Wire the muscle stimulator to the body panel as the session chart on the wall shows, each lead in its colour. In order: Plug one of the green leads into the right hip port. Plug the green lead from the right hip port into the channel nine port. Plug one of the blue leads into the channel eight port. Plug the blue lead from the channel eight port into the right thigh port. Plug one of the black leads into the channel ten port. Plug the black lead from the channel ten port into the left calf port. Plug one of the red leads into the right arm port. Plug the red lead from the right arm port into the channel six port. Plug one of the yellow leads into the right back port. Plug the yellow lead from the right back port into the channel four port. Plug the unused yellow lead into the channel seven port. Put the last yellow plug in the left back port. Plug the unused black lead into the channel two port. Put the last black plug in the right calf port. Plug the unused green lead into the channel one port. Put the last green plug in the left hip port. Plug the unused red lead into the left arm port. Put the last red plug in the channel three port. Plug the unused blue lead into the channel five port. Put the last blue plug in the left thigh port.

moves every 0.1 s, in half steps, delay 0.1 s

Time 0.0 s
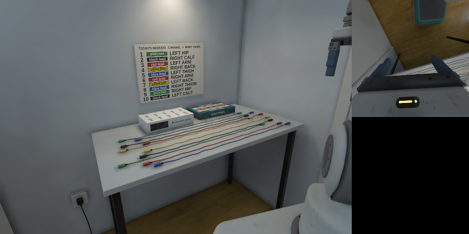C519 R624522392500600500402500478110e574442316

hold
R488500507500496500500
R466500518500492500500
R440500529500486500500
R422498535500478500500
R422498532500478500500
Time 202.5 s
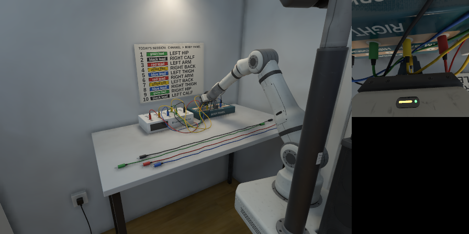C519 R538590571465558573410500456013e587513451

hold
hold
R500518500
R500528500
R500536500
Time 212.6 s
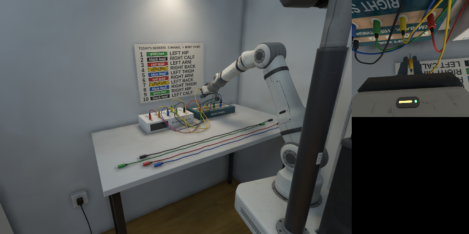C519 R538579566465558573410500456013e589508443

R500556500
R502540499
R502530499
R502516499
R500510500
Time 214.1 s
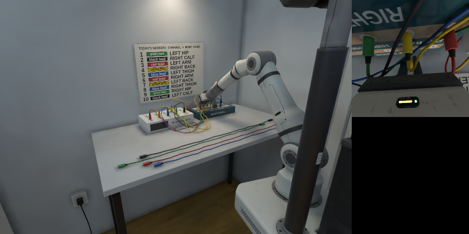C519 R536589577465559573410500456013e586516454

R500496503
R504494482
R510490466
R510492463
R509494471
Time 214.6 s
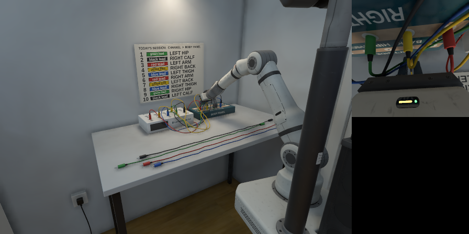C519 R538588572465558573410500456013e587513451

R505496484
R504500495
hold
hold
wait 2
R502504499
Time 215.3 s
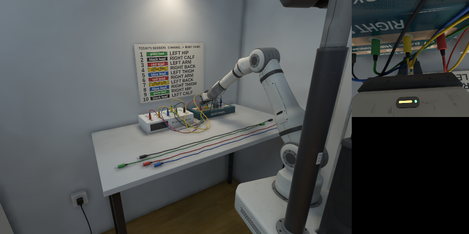C519 R538588570465558573410500456013e588512449

R502508499
R500512500
R500510500
R499510498
R499508498
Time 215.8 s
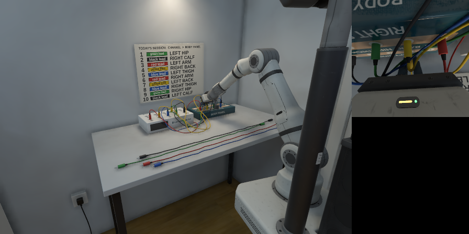C519 R538590570465559573410500456013e588512450

hold
R500502500
hold
hold
R500510500
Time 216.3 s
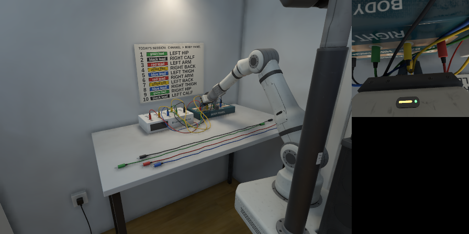C519 R538591570465559573410500456013e588512450

R500520500
R498526501
R500532500
hold
R500530500
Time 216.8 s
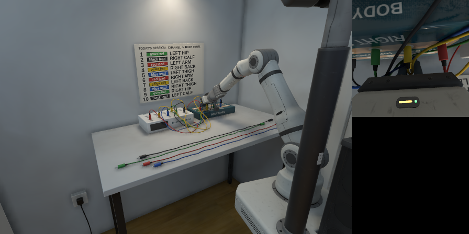C519 R538592570464557574410500456014e587513451

R500520497
R502510496
R502504496
R502500496
R502498496
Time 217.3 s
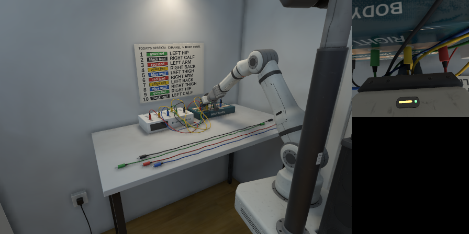C519 R538592570464558573410500456013e587513451

hold
hold
hold
R498478501
R498456501
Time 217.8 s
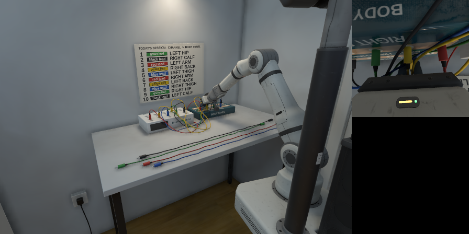C519 R538590570464558573410500456013e587513450

R500434497
R505426494
R510422483
R514424475
R515438469
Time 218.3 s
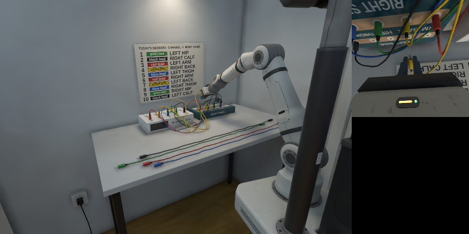C519 R540572566465558573410500456013e590507442

R513454473
R510474483
R504488492
hold
hold
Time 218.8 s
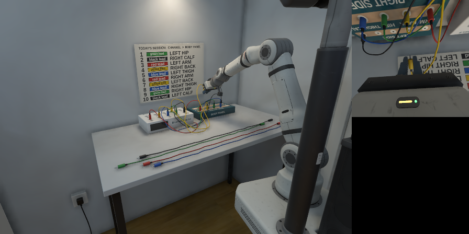C519 R542567563465558573410500456013e592504437

hold
R502502476
R503506450499498498500
R505508432497490492500
R506516434494482485500
R506518444493476480500
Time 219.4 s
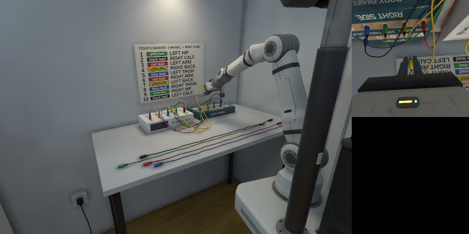C519 R543570550463563569414505449013e595500429

R506514454492474479500
R504510462492474479500
R503512463492476479500
R502512462492476479500
R503510460492476479500
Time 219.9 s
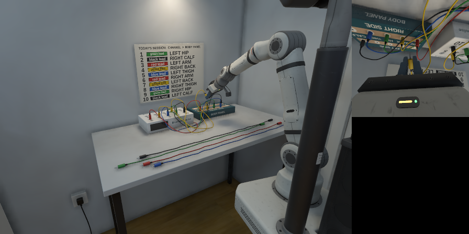C519 R544572541462572557427515433013e596498425

R504510462492474479500
R503510463493474478500
R503512463493474478500
R503510463492476479500
R504510462492476479500
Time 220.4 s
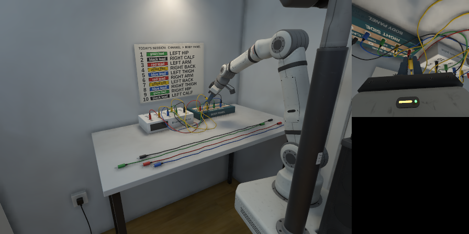C519 R545575532465582545447523418013e596498423

R503510463492476479500
R504510462492476479500
R503510463492476479500
R503512463492474479500
R502512462492474479500
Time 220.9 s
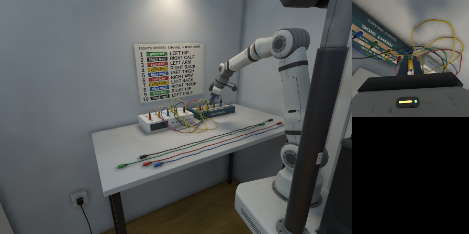C519 R545578523473591533471525408013e596497421

R504510462492476479500
R504510462493476478500
R504510462493476478500
R503512463492476479500
R502512462492474479500
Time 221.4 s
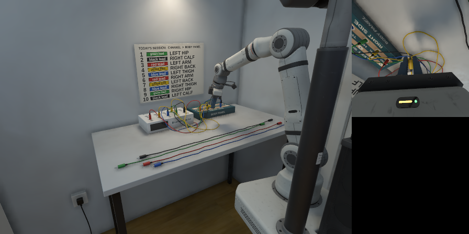C519 R547580513485596523496522403013e595497420

R503512463492474479500
R504512462492476479500
R503512463492476479500
R503514463492476479500
R503516463492476479500
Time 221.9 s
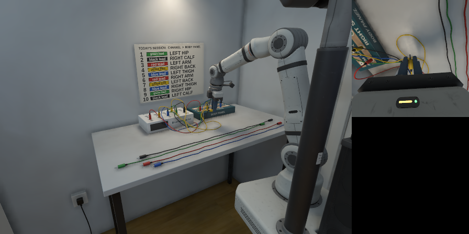C519 R547584504500599514520514403013e593497419

R504518465492476479500
R504522468492474479500
R504534475492474479500
R509546486493478480500
R520558500495484486500
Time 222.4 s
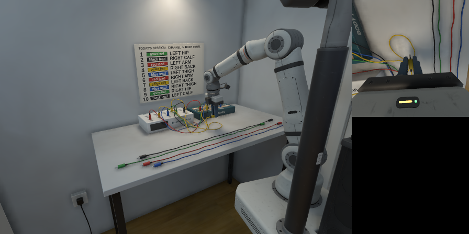C519 R549593497517598509543501410013e589498421

R531562512497492492500
R535556517
R532546516502500499500
R525532511
R518522507500500500513
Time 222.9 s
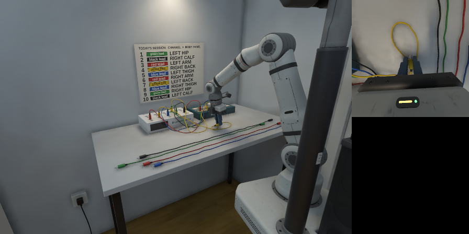C519 R556605500519598509545500411013e588500426

R508512504500500500500
hold
hold
hold
hold
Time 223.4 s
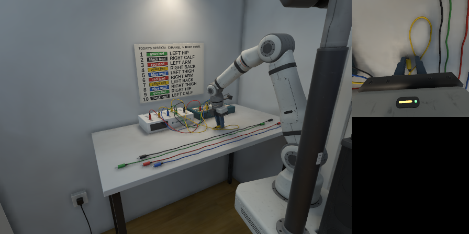C519 R557606501519598509545500411026e588500427

hold
R491478494
R481456491
R477446489
R480456490
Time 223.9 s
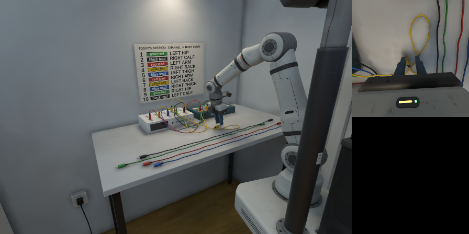C519 R554599499519598510545500411026e588499424

R488474494
hold
R500498500
hold
hold
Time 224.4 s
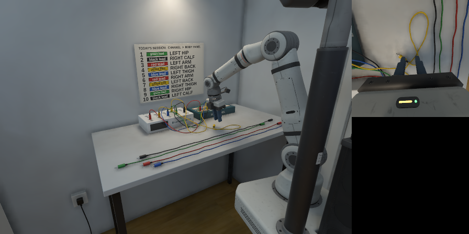C519 R552595498519598509545500411026e588499423

hold
hold
hold
hold
hold
